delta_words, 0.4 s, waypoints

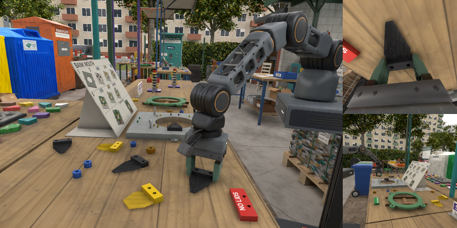R 91 287 513, -1 100 0, -91 -1 42, 57. Base. Camera 302, 1 26 97, 100 -3 0

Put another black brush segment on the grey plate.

R up 3 close 11
